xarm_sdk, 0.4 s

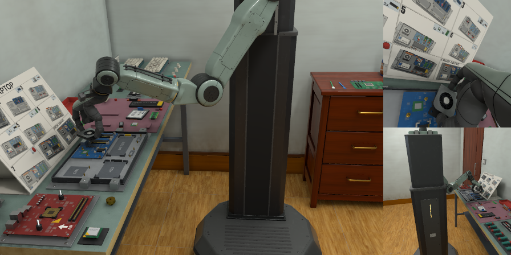R 289 -604 65, 2 1 -100, -56 -83 -2, 40, tips 19 15 141, 20 95 141, 8 54 76, -13 52 68. Base. Camera 1442 -106 618, -90 -11 -41, -11 99 -4
arm.set_servo_cartesian([289.0, -604.2, 65.0, -178.8, -0.5, -33.7])
arm.set_gripper_position(295)
arm.move_thumb(18.5, 15.3, 141.0)
arm.move_index(20.0, 95.0, 141.3)
arm.move_middle(8.3, 53.7, 76.1)
arm.move_ring(-13.3, 51.9, 67.8)
base.move(0.0, 0.0, 0.0)

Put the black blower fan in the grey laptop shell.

arm.set_servo_cartesian([400.3, -597.5, 57.3, -178.4, -1.2, -13.6])
arm.set_gripper_position(184)
arm.move_thumb(20.4, 29.5, 138.2)
arm.move_index(21.3, 82.9, 139.9)
arm.move_middle(8.3, 53.8, 76.2)
base.move(-0.2, 0.0, 0.0)
